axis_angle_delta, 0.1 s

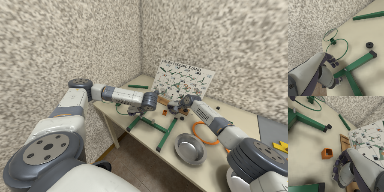R 640 183 846, 0 0 -100, 40 92 0, 0, tips 18 35 106, 19 56 107, 7 43 71, -10 41 63, -21 40 57. L 435 338 906, 6 0 -100, 2 -100 0, 38, tips 15 -20 124, 24 -73 125, 7 -74 125, -10 -40 66, -22 -39 59. Base. Head 36 39. Camera 118 51 1413, 62 46 -63, 59 -80 0

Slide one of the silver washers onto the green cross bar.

right position: 0.1 -0.1 0.1; rotation: -0.92 0.38 -0.14 0.2; thumb: 0.0 0.1 0.0; index: 0.1 -0.2 0.0; middle: 0.0 0.0 0.0; ring: 0.0 0.0 0.0; little: 0.0 0.1 -0.1
left position: 0.0 0.0 0.0; gripper: 3.8; thumb: 0.0 0.0 0.0; index: 0.0 0.1 0.0; middle: 0.0 0.0 0.0; little: 0.0 0.0 0.0
base: 0.0 0.0 0.0
head: -0.1 0.1
